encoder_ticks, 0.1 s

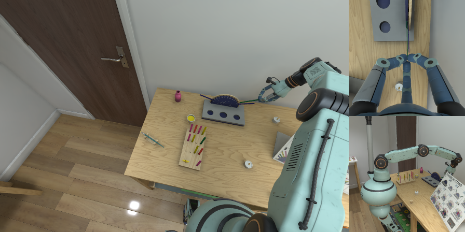R joints 22 67 39 24 79 3, 649 -161 136, 2 40 -92, 86 -48 -19, 4, tips 0 -7 147, 7 5 147, -11 6 145. Torso joints 317. Base. Head 12 57. Camera 37 224 756, 53 11 -84, 21 -98 0
2296,2809,2496,2324,2948,2077,4,0,-7,147,7,5,147,-11,6,145,317,0,0,2048,2186,2696

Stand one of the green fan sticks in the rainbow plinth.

2292,2819,2480,2324,2951,2083,0,0,-5,146,5,2,145,-11,7,145,317,0,0,2048,2184,2695
